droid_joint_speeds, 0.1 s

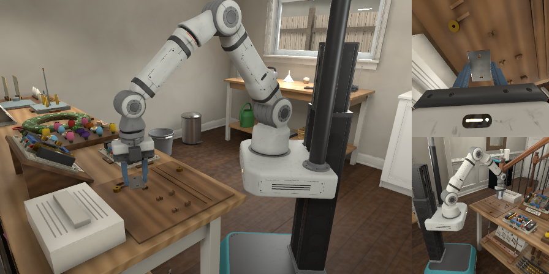R joints -37 34 100 0 46 -78, 501 328 72, 1 1 -100, -91 -42 -1, 43. Torso joints 406. Base. Camera 257 1040 459, 5 -94 -33, -100 -6 0

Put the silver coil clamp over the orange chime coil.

[0.50, -0.06, 0.08, -0.05, 0.04, 0.43, 0.70, 0.000, 0.000, 0.000, 0.00]
